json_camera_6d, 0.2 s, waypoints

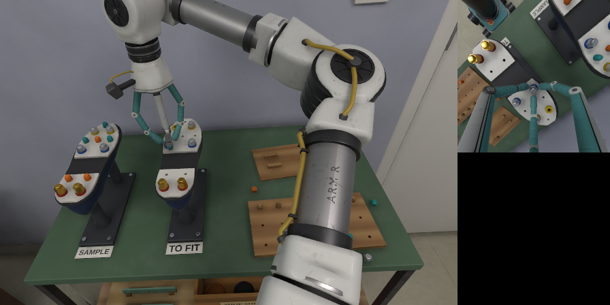R -142 -28 655, 6 74 67, -35 -62 71, 24, tips 0 -19 200, 16 9 199, -16 9 200. Base. Camera 590, -6 -74 -67
{"arm": {"position": [-0.142, -0.028, 0.655], "rotation": [-0.935, 0.276, -0.223, -0.350, -0.616, 0.706], "gripper": 0.024, "thumb": [0.000, -0.019, 0.200], "index": [0.016, 0.009, 0.199], "middle": [-0.016, 0.009, 0.200]}, "base": [0.000, 0.000, 0.000]}

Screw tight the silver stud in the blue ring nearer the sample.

{"arm": {"position": [-0.142, -0.028, 0.655], "rotation": [-0.876, 0.359, -0.322, -0.479, -0.569, 0.669], "gripper": 0.024, "thumb": [0.000, -0.018, 0.199], "index": [0.016, 0.009, 0.199], "middle": [-0.016, 0.009, 0.200]}, "base": [0.000, 0.000, 0.000]}
